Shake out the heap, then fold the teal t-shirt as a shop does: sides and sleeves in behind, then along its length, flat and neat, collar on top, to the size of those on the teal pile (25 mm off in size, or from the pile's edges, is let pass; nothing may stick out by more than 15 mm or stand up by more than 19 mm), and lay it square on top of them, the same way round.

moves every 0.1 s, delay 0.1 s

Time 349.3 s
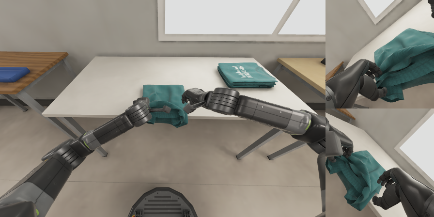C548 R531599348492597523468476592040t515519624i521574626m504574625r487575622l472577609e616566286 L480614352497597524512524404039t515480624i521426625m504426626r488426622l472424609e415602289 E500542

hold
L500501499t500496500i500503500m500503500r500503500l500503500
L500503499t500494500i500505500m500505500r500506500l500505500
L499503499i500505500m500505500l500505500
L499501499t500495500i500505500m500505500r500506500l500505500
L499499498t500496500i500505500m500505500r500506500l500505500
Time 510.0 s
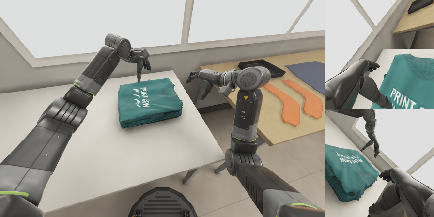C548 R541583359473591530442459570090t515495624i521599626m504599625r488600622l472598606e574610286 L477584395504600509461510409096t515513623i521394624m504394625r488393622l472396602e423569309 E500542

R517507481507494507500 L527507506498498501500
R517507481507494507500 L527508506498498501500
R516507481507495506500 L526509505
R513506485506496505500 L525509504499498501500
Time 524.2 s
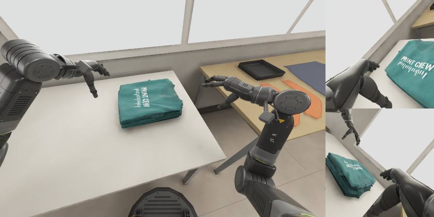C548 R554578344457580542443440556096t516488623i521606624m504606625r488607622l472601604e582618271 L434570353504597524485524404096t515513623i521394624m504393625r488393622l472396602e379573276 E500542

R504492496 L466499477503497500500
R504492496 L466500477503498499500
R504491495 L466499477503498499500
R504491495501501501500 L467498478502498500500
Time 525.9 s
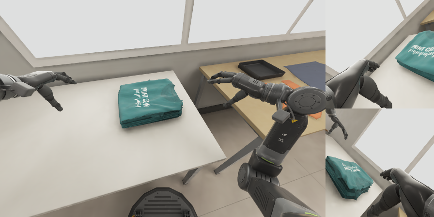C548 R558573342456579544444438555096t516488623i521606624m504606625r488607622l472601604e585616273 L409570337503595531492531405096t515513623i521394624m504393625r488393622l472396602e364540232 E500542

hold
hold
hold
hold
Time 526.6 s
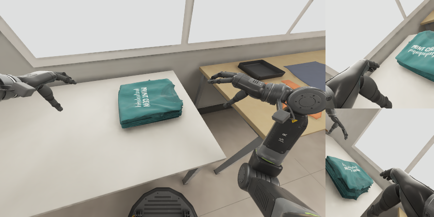C548 R558573342456579544444438555096t516488623i521606624m504606625r488607622l472601604e584616273 L409570337503595531492531405096t515513623i521394624m504393625r488393622l472396602e364540232 E500542

hold
hold
hold
hold
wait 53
done
